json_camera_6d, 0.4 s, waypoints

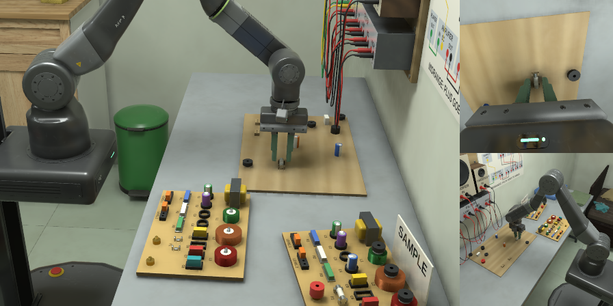R 127 6 1512, -1 89 46, -100 -4 5, 24. Base. Camera 735, 1 -89 -46
{"arm": {"position": [0.127, 0.006, 1.512], "rotation": [-0.066, 0.454, -0.889, -0.998, -0.043, 0.052], "gripper": 0.024}, "base": [0.000, 0.000, 0.000]}

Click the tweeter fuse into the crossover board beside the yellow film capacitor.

{"arm": {"position": [0.127, 0.019, 1.520], "rotation": [-0.066, 0.454, -0.889, -0.998, -0.042, 0.052], "gripper": 0.024}, "base": [0.000, 0.000, 0.000]}
